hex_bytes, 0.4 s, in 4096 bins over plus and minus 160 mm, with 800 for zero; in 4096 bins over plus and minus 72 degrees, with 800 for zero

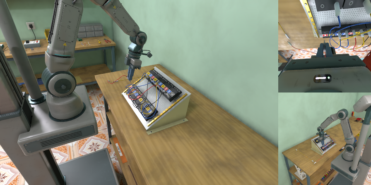R -47 425 805, -21 97 -9, 43 1 -90, 7. Base. Camera 564, 1 55 84, 100 -1 0

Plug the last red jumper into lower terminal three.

86B814873800800800FFF800800800
